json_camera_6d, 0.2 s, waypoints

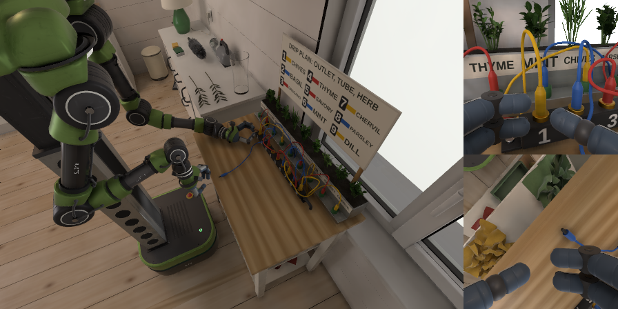R -106 113 919, 40 25 88, 17 -97 20, 18, tips 0 -18 129, 12 17 130, -12 17 130. L 119 -116 1119, 99 -13 4, 13 82 -55, 16, tips 0 17 129, 12 -17 131, -12 -16 131. Base. Camera 1608, -9 -64 -77
{"right": {"position": [-0.106, 0.113, 0.919], "rotation": [-0.899, -0.070, 0.432, 0.170, -0.966, 0.196], "gripper": 0.018, "thumb": [0.000, -0.018, 0.129], "index": [0.012, 0.017, 0.130], "middle": [-0.012, 0.017, 0.130]}, "left": {"position": [0.119, -0.116, 1.119], "rotation": [-0.041, -0.551, -0.833, 0.134, 0.824, -0.551], "gripper": 0.016, "thumb": [0.000, 0.017, 0.129], "index": [0.012, -0.017, 0.131], "middle": [-0.012, -0.016, 0.131]}, "base": [0.000, 0.000, 0.000]}

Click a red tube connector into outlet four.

{"right": {"position": [-0.106, 0.113, 0.919], "rotation": [-0.899, -0.070, 0.432, 0.170, -0.966, 0.196], "gripper": 0.017, "thumb": [0.000, -0.017, 0.129], "index": [0.012, 0.016, 0.130], "middle": [-0.012, 0.017, 0.130]}, "left": {"position": [0.088, -0.116, 1.114], "rotation": [-0.029, -0.554, -0.832, 0.124, 0.824, -0.553], "gripper": 0.007, "thumb": [0.000, 0.012, 0.129], "index": [0.012, -0.012, 0.130], "middle": [-0.012, -0.012, 0.131]}, "base": [0.000, 0.000, 0.000]}
